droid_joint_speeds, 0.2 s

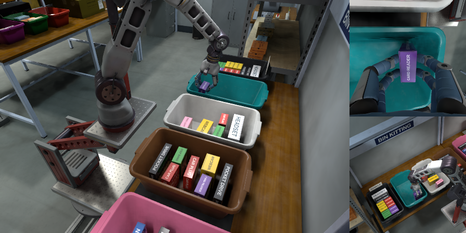R joints -42 23 112 8 53 -143, 590 330 137, -17 -1 -99, -99 0 17, 31, tips 18 -23 146, 18 24 147, -18 24 146, -18 -23 146. Torso joints 448. Base. Camera 836 -613 731, -31 70 -64, 92 40 0

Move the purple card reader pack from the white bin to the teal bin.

[-0.03, 0.14, 0.10, 0.03, -0.24, -0.02, 0.87, 0.000, 0.000, 0.000, 0.000, 0.000, 0.000, 0.000, 0.000, 0.000, 0.000, 0.000, 0.000, 0.000, 0.000, 0.000, 0.00]
